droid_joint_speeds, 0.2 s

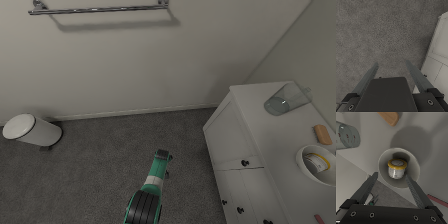R joints 94 68 35 -156 112 0, 58 -691 1035, 39 15 -91, -92 -4 -40, 80. L joints -33 45 8 0 -53 33, 337 -21 712, 0 0 -100, 0 -100 0, 80. Torso joints 320. Base. Camera 261 -22 1538, 44 -16 -88, -34 -94 0

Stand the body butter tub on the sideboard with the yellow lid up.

[-0.09, 0.02, -0.10, -0.28, 0.00, -0.07, 0.00, 0.00, 0.00, 0.00, 0.00, 0.00, 0.00, 0.00, 0.000, 0.000, 0.000, 0.00]
